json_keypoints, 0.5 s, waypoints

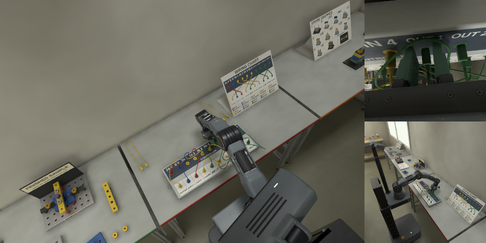R 537 -99 64, -53 -6 -84, 12 -99 0, 24. Base. Camera -36 318 1287, 55 -22 -81, -53 -83 -13
{"arm": {"points": [600.9, -91.6, 164.8, 534.4, -77.2, 63.6, 539.5, -120.9, 63.5]}, "base": [0.0, 0.0, 0.000]}

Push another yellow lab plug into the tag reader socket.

{"arm": {"points": [622.3, -89.7, 224.4, 557.8, -71.4, 121.5, 563.9, -122.9, 121.6]}}
